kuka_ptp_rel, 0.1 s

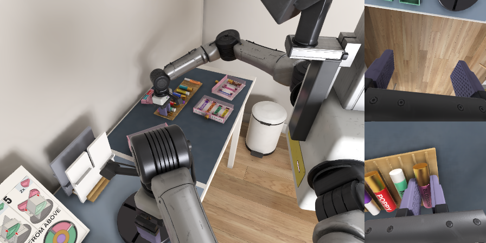R joints 85 50 -106 80 94 -73 47, 568 -372 24, -8 3 -100, 32 95 0, 18. L joints 121 62 -93 119 -66 104 40, 402 299 364, 2 0 -100, -32 -95 0, 94. Torso joints 363. Base. Camera 322 538 834, 13 -72 -68, -99 -16 -1

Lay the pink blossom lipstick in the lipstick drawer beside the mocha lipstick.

R: PTP_REL {A1 0.45, A2 0.32, A3 0.15, A4 0.50, A5 0.05, A6 -0.52, A7 0.16}
R: GRIP(12.4)
